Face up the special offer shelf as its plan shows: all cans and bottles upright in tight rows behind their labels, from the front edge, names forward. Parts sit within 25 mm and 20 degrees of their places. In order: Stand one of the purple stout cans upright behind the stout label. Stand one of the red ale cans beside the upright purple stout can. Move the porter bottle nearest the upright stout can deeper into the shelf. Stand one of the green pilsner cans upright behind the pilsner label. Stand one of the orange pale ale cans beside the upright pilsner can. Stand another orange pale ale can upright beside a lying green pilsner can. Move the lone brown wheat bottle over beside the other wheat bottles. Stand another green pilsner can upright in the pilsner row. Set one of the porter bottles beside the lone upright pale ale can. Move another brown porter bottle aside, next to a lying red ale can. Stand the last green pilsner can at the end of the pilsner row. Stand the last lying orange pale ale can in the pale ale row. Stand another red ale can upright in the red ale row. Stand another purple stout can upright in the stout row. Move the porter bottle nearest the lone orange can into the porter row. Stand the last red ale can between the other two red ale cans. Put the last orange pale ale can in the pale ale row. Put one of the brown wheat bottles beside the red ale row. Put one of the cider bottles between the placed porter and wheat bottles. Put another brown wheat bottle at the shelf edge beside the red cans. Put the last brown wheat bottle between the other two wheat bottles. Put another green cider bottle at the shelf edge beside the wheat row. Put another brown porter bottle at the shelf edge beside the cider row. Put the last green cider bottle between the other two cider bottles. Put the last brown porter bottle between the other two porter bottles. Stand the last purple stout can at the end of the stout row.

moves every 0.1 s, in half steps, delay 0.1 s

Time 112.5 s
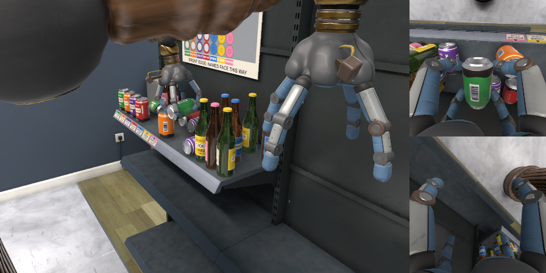C522 R547550367500600500444500583195t500390679i609500679m500609679r391500679e468498300 L478585542520598498403520515091t500556679i556499678m502445678r445502678e373506596

L451456549521506463500e391494528
L453472549523506459500e387506520
L453492545522506461500
L456498542521506465500
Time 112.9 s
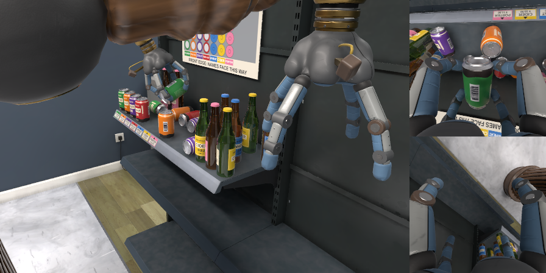C522 R547550367500600500444500583195t500390679i609500679m500609679r391500679e469500300 L469573553548587512414544525091t500556679i556499678m502446678r445502678e348503602

L458500543520504467500i488509497m493512497r512493497
L458504543522502467500
L458510541522502467500e397574479
L459516539522502467500e395586468
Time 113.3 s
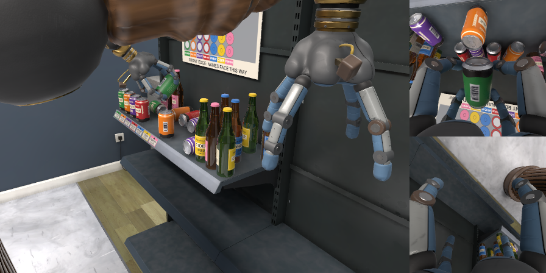C522 R547550367500600500444500583195t500390679i609500679m500609679r391500679e469500300 L461573563569568523429560536091t500556679i556500678m502446678r445502678e323515601

L459524539522502467500t500490497m492511497r512492497e394600453
L461532539521500469500
L466542537520500473500
L470552532519500475500
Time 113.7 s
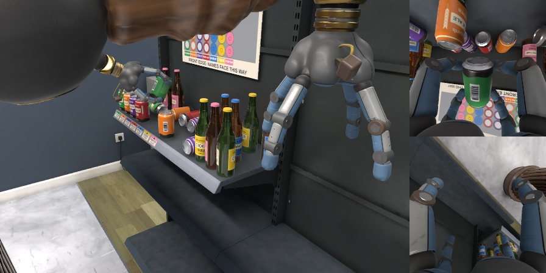C522 R547550367500600500444500583195t500390679i609500679m500609679r391500679e469499300 L453577572583545531445568548091t500556679i556500678m502446678r445502678e299536592

L471558528516500478500m491511498
L474562525514498479500
L478564520512498485500
L485564514508500488500e476574422
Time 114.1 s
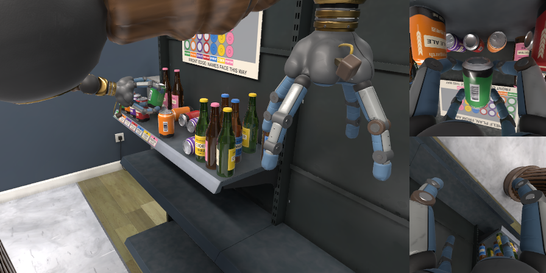C522 R547550367500600500444500583195t500390679i609500679m500609679r391500679e469499300 L448589579590526536457570557091t500556678i556500678m502446678r445502678e283560571

L491558507505500493500e492548451
L495550502e503524480
L496530501e505508498
L495512502500500500500e504502501
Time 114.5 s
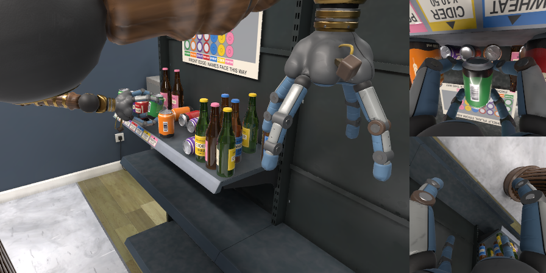C522 R547550367500600500444500583195t500390679i609500679m500609679r391500679e469499300 L446602581591519537461569560091t500556678i556500678m502446678r445502678e280572559

Le503498503
hold
Lm490511497r512491497
hold
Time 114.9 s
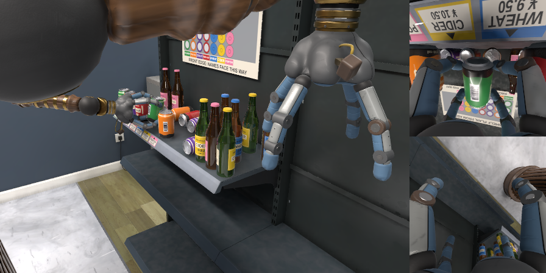C522 R547550367500600500444500583195t500390679i609500679m500609679r391500679e469499300 L446604581591519537461569560091t500556678i556500678m502446678r445502678e279572559

L498500499
L498510499e504506499
L498518499501500498500e506510496
L497522501499498496500e507512492
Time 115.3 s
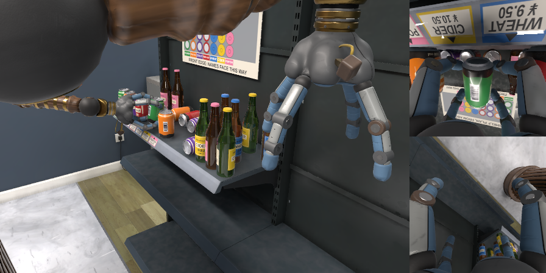C522 R547550367500600500444500583195t500390679i609500679m500609679r391500679e469499300 L446606581591519537461569560091t500556678i556500678m502446678r445502678e280573559

L496522501t500492498i491504498m493509498r509493498e505510491
L496512499t500497499i497502499m497503499r503497499
Lt500501500i501500500m500499500r499500500
Lt500502500i501501500m500499500
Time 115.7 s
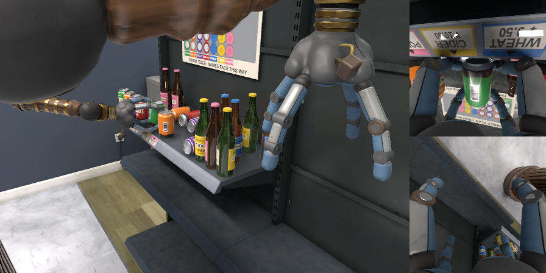C522 R547550366500600500444500583195t500390679i609500679m500609679r391500679e469499300 L446609581591518538461570560092t500556678i557499678m502445678r445502678e280574557

Lt500502500i501501500m499498500r498499500
Lt500502500i501501500r498499500
Lt500503500i501501500m499498500r497499500
L495500502t500507500i505501500m499493500r493499500e501500503
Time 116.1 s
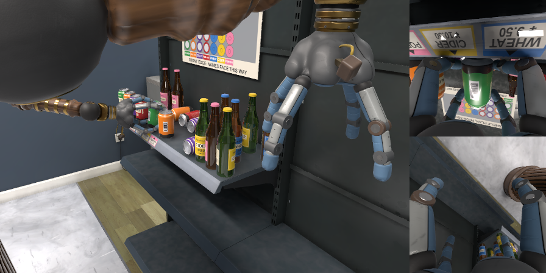C522 R547550367500600500444500583195t500390679i609500679m500609679r391500679e469499300 L446609581591518538461569560095t500558679i559499678m502443678r443502678e281574558

L497498503498500499500t500508500i505501500m499493500e504490514
L497494503497500503500t500508500m498495500r496499500e508472532
L496492501494500511500i501500501e513452553
L496488501491500520500t500501500e528420584
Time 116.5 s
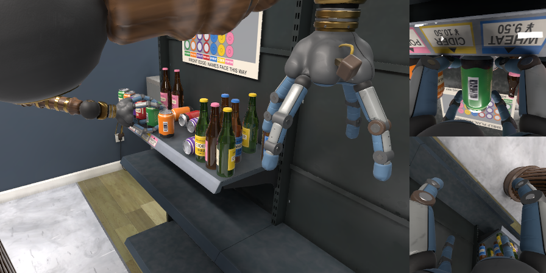C522 R547550367500600500444500583195t500390679i609500679m500609679r391500679e469499300 L446609581590521538459569559110t500566679i564500678m501437678r437501678e281570562

L496486501486500527500t500497500e546390607
L498486499485500531500e561372610
L498486499486500535500
L498486499487500538500
